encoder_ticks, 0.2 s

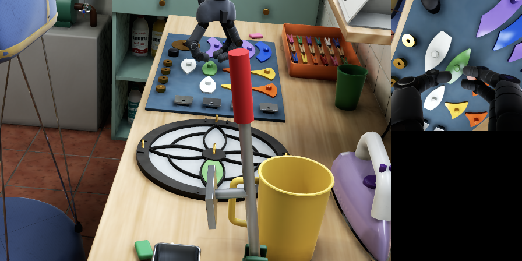R joints 107 13 -109 110 -71 10 149, 643 80 879, 0 0 -100, 79 61 0, 20, tips 0 -22 159, 15 21 160, -15 20 160. Torso joints 613. Base. Camera 869 -1579 1522, -14 88 -46, 98 19 7
3266,2195,812,3305,1244,2166,3744,20,0,-22,159,15,21,160,-15,20,160,613,0,0,2048

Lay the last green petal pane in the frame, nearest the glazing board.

3262,2195,811,3303,1245,2163,3748,20,0,-22,159,15,21,160,-15,20,160,613,0,0,2048
